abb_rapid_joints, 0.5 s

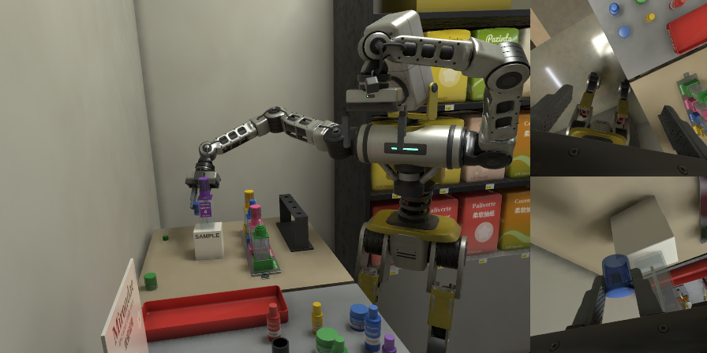R joints 55 114 -81 80 -32 52 -75, 296 -641 974, 58 19 -79, -31 95 0, 32. L joints 138 5 -106 70 138 -98 61, 404 -10 1237, 0 0 -100, 0 -100 0, 110. Torso joints 419. Base. Camera 1290 244 1395, -83 -51 -24, -51 86 -5
T_ROB_R: MoveAbsJ [54.6,113.9,-81.4,79.6,-32.0,52.2,-74.6], vmax, fine, tool0;
T_ROB_R: g_MoveTo 32.5;
T_ROB_L: MoveAbsJ [137.7,5.4,-106.1,69.7,137.8,-98.3,60.9], vmax, fine, tool0;
T_ROB_L: g_MoveTo 110.0;
Set_torso [418.9];
Set_base [0.0,0.0,0.0];

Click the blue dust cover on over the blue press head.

T_ROB_R: MoveAbsJ [56.8,126.8,-76.4,98.9,-33.1,64.1,-83.1], vmax, fine, tool0;
T_ROB_R: g_MoveTo 24.2;
T_ROB_L: MoveAbsJ [137.8,5.4,-106.1,69.8,137.8,-98.2,60.9], vmax, fine, tool0;
